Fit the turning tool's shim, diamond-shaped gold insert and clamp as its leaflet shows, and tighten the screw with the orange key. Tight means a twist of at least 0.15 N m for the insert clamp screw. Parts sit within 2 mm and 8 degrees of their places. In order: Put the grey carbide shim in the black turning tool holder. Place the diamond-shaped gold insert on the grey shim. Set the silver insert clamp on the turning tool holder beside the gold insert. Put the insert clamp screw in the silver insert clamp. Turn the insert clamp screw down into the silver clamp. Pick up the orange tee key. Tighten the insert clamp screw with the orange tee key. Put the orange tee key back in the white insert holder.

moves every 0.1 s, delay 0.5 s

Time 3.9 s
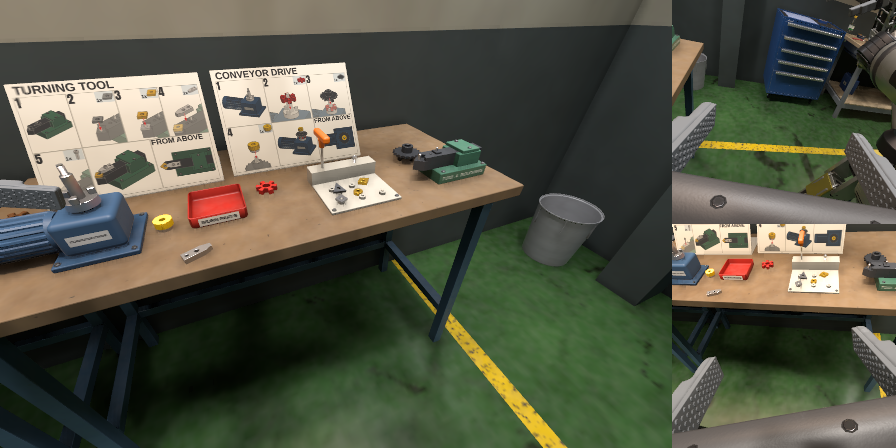C536 R563510286451547573579488561110e619549233 L436530290596519518519497402110e384571230 E482537

hold
R500497500 L500497500
R500491500e500491500 L500491500e500491500
R500483500e500483500 L500483500e500482500
R500477500e501477501 L500477500e499478501
R500476500e502476502 L500476500e499478502
R500478500e501478501 L500478500e500479501
R500480500e500480500 L500480500e500480500
R500482500e499483499 L500482500e501482499
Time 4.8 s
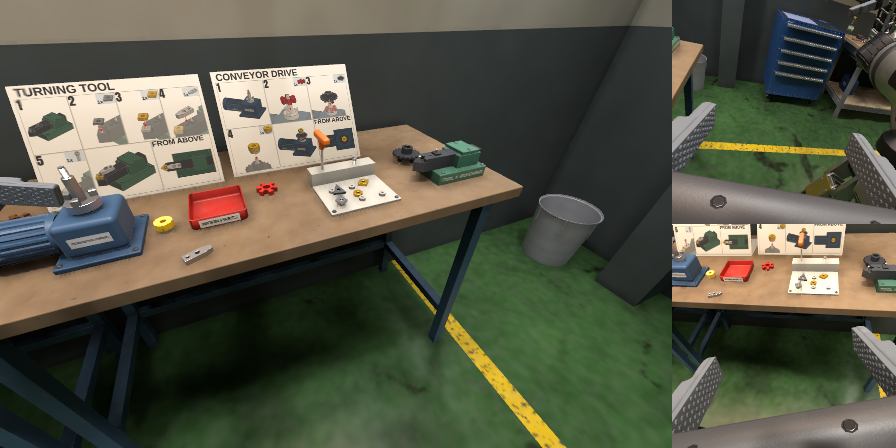C536 R563509286451547573579488561110e619550233 L436529290596519518519497402110e384572230 E482537

R500488500e497489496 L500488500e502485496
hold
hold
hold
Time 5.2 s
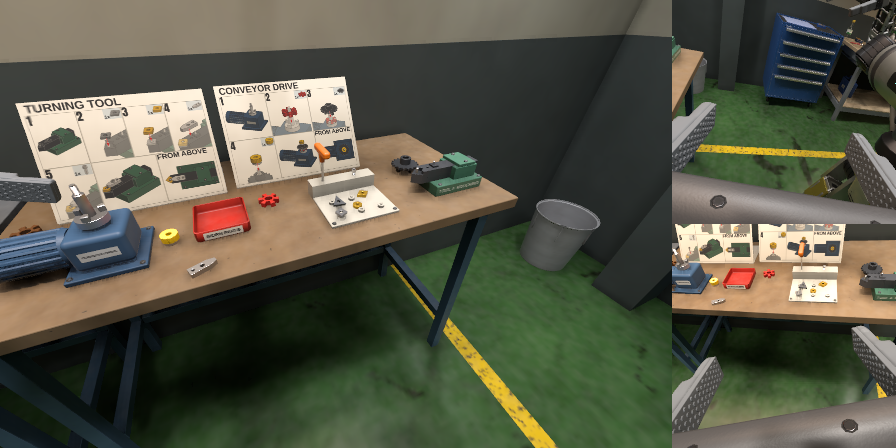C536 R563508286451547573579488561110e619547234 L436528290596519518519497402110e384570231 E482537

hold
hold
B500500498
B500500491
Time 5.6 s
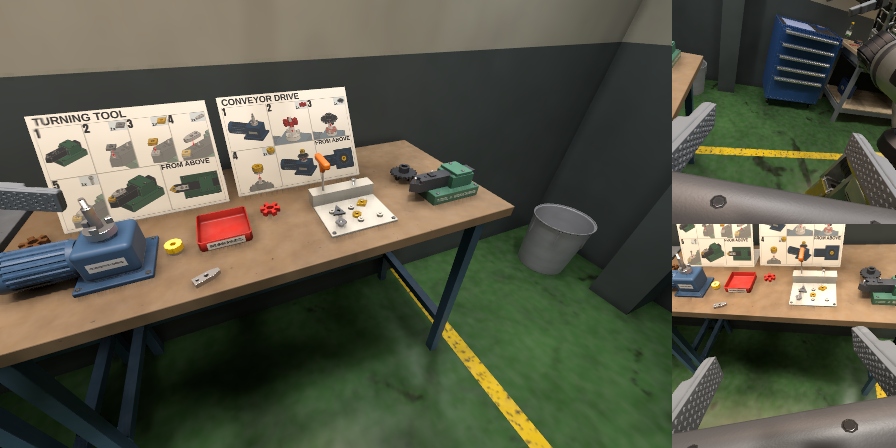C536 R563510286451547573579488561110e618550233 L436531290596519518519497402110e384572230 E481537

B500500479
B500500465
B500500454
R501500499 L501500501 B500500445
B500500437
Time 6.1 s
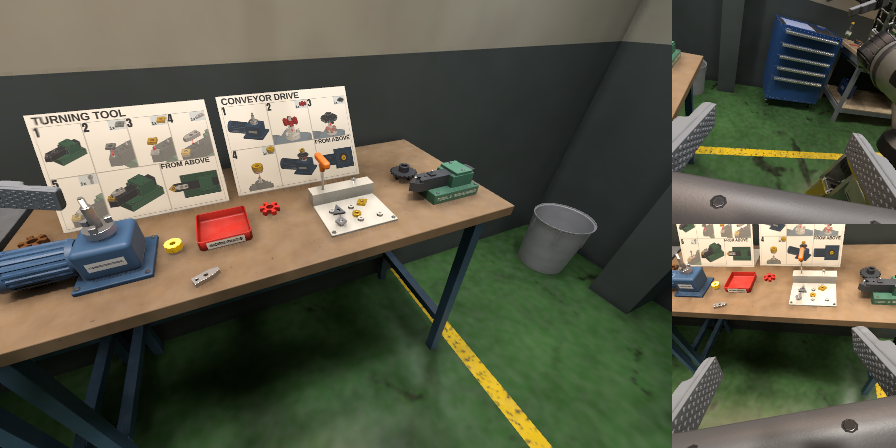C536 R563510286451547573579488561110e619549232 L436530290596519518519497402110e384571231 E482537

B500500431
B500500427
B500500426
B500500427
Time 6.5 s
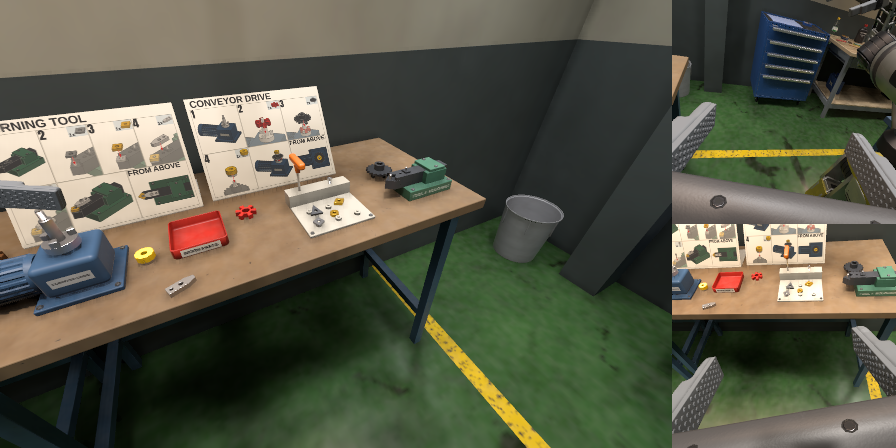C536 R563510286451547573579488561110e619549230 L436530290596519518519497402110e384571233 E482537

B500500430
B500500435
B500500442
B500500451
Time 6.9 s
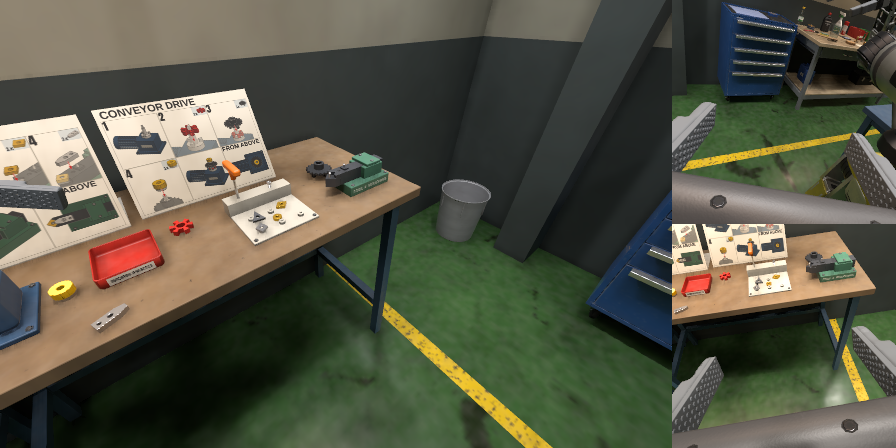C536 R563510286451547573579488561110e618549233 L436530291597519518519497402110e384571230 E482537

B500500462
B500500474
R499500501 L499500499 B500500486
hold
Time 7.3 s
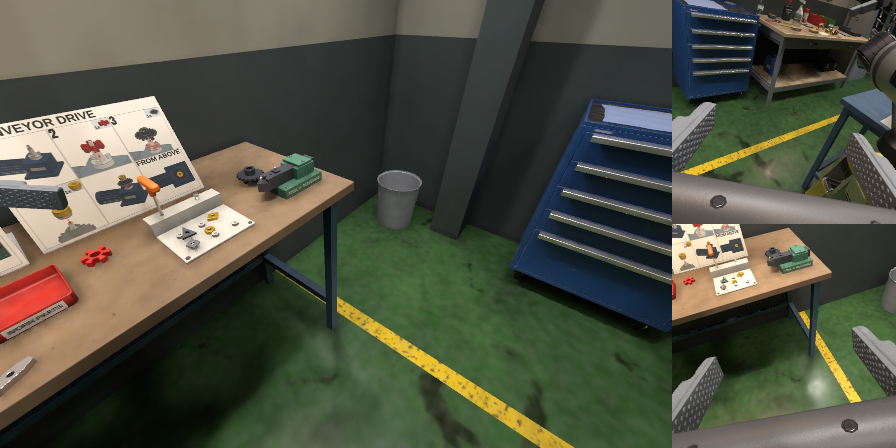C536 R563510286451547573579488561110e619549230 L436530291597519518519497402110e384571233 E481537

B500500499
B500500498
B500500496
B500500494
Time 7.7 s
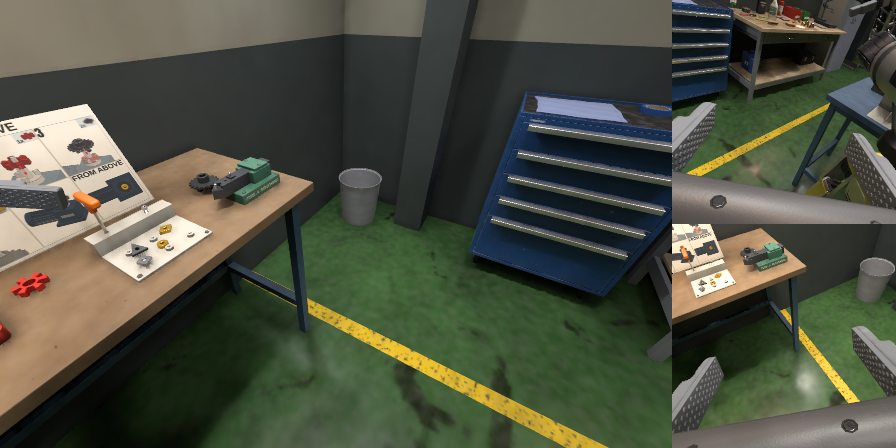C536 R563510286451547573579488561110e618549232 L436530291596519518519497402110e384571230 E481537

B500500492
B500500491
B500500490
B500500489
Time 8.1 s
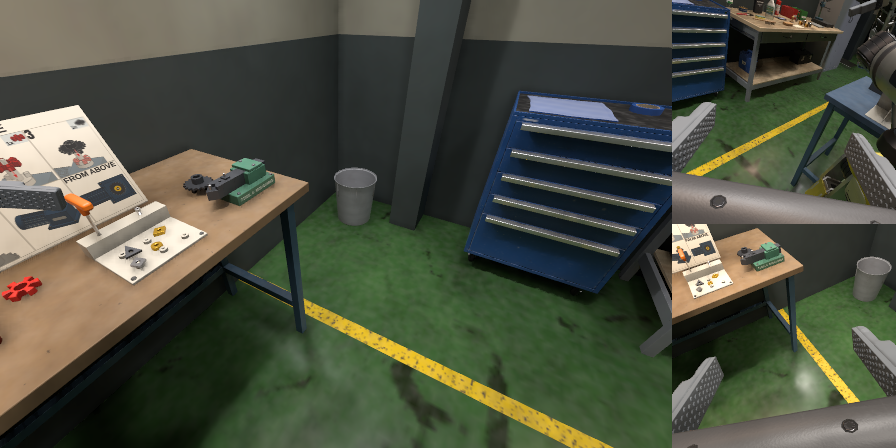C536 R563510286451547573579488561110e619549232 L436530290596519518519497402110e384571230 E482537

B500500488
B500500487
B500500486
B500500485
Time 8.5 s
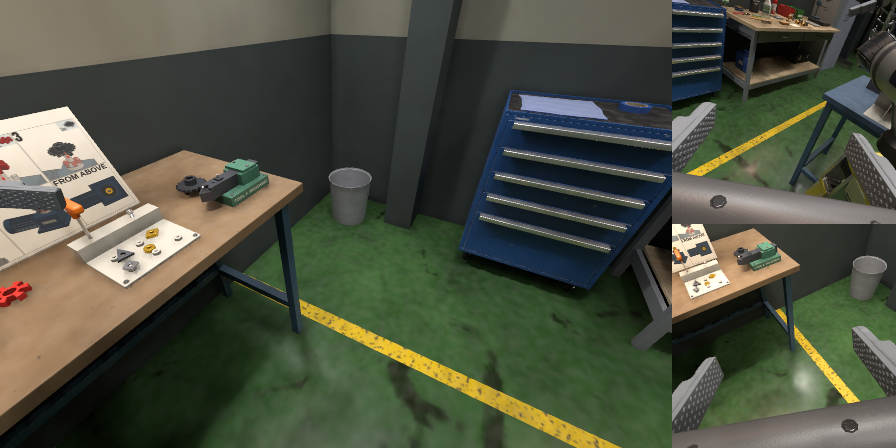C536 R563510286451547573579488561110e619549232 L436530290596519518519497402110e384571231 E482537

B500500484
B500500483
B500500483
B500500483
